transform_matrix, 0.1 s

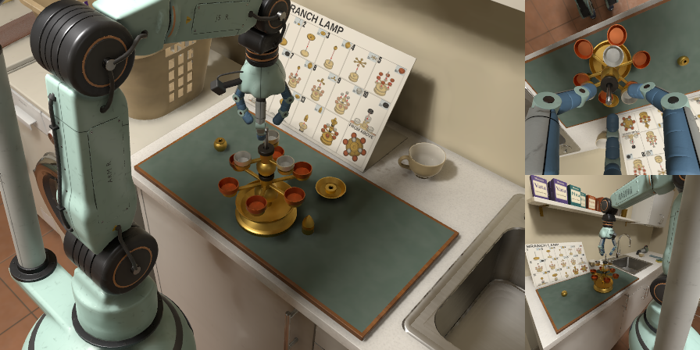R 357 2 277, 1 0 -100, 77 64 1, 47, tips 0 -32 147, 27 15 147, -27 16 147. Base. Camera -315 -627 1014, 53 49 -69, 68 -73 0
matrix: -0.635 0.772 0.006 0.357 0.772 0.635 0.002 0.002 -0.002 0.006 -1.000 0.277; gripper: 0.047; thumb: 0.000 -0.032 0.147; index: 0.027 0.015 0.147; middle: -0.027 0.016 0.147
base: 0.000 0.000 0.000

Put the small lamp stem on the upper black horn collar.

matrix: -0.668 0.744 0.006 0.346 0.744 0.668 0.002 0.041 -0.002 0.006 -1.000 0.280; gripper: 0.046; thumb: 0.000 -0.031 0.147; index: 0.026 0.015 0.147
